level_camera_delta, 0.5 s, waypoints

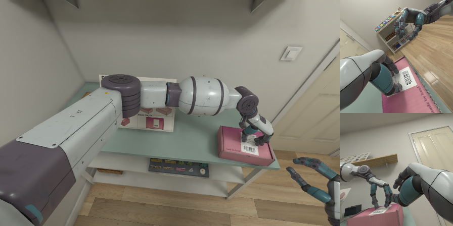R 481 537 221, -52 22 83, 42 -78 47, 19, tips 21 38 153, 30 77 154, 6 78 154. L 390 586 368, 0 100 0, -98 0 21, 37, tips 21 -30 153, 29 -87 155, 6 -86 155. Base. Head 6 47. Camera 1484, 0 73 68, 100 0 0

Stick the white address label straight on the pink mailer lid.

R528490479500500500499t500500500i500500500m500501500 L500508499500500500499t500499500i500500500m500500499
